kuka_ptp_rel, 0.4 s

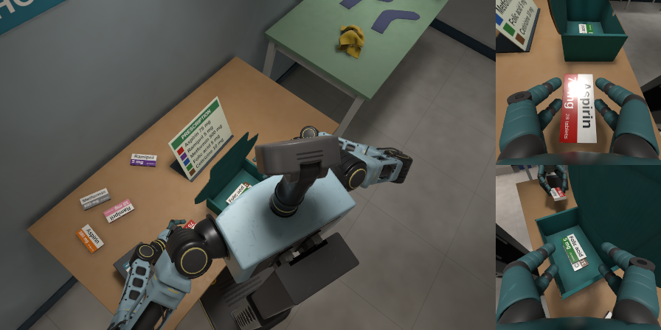R joints -29 63 -3 122 105 -54 9, 310 -176 965, 7 80 -60, 100 -7 1, 63, tips 19 -40 131, 19 40 131, -19 39 131, -19 -39 131. L joints -51 55 -2 121 101 -36 2, 245 179 888, 24 -76 -60, -95 -32 4, 47, tips 19 32 131, 19 -31 131, -19 -32 132, -19 33 131. Torso joints 824. Base. Camera -119 290 2105, 36 -32 -88, -50 -86 11

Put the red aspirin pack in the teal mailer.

R: PTP_REL {A1 -10.43, A2 -5.19, A3 13.01, A4 -5.04, A5 2.67, A6 4.78, A7 0.06}
R: GRIP(63.9)
L: PTP_REL {A1 4.29, A2 1.93, A3 -10.34, A4 9.93, A5 -14.51, A6 1.89, A7 11.77}
L: GRIP(47.2)
L: SET_middle({middle_x 0.0, middle_y 0.9, middle_z -0.8})
L: SET_ring({ring_x 0.0, ring_y -1.0, ring_z 0.2})
